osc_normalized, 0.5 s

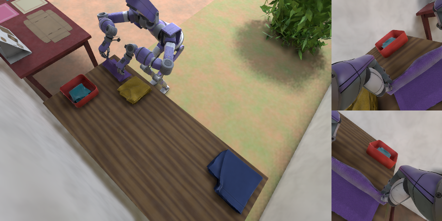R 549 -108 88, 10 0 -100, 99 5 10, 0, tips 16 36 124, 22 50 126, 8 49 125, -12 47 122. L 551 101 87, 10 0 -100, -99 7 -10, 0, tips 15 -36 124, 22 -49 125, 4 -49 125, -12 -47 121. Base. Camera 977 944 1196, -35 -28 -89, -70 71 6

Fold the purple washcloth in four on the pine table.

[-0.165, 0.001, -0.145, 0.012, -0.020, -0.002, 1.00, 0.000, 0.000, 0.000, 0.000, 0.000, 0.000, 0.000, 0.000, 0.000, 0.000, 0.000, 0.000, -0.167, 0.003, -0.141, 0.006, -0.025, -0.005, 1.00, 0.000, 0.000, 0.000, 0.000, 0.000, 0.000, 0.000, 0.000, 0.000, 0.000, 0.000, 0.000, 0.000, 0.000, 0.000]
